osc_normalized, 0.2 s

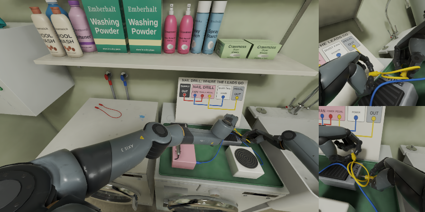R 645 -329 24, -9 53 -84, 100 7 -6, 0, tips 21 43 123, 25 67 124, 6 44 75, -13 41 67. L 693 -240 63, 34 -29 -89, -87 27 -42, 1, tips 15 -33 106, 25 -56 109, 6 -45 63, -14 -43 56. Base. Camera 125 26 629, 72 23 -66, 31 -95 0

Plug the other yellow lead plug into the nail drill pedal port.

[0.013, 0.010, 0.000, 0.004, -0.003, 0.074, 1.00, 0.000, 0.000, 0.000, 0.000, 0.000, 0.000, 0.000, 0.000, 0.000, 0.000, 0.000, 0.000, 0.000, 0.000, 0.000, 0.000, -0.007, -0.005, 1.00, 0.000, 0.000, 0.000, 0.000, 0.000, 0.000, 0.000, 0.000, 0.000, 0.000, 0.000, 0.000, 0.000, 0.000, 0.000]
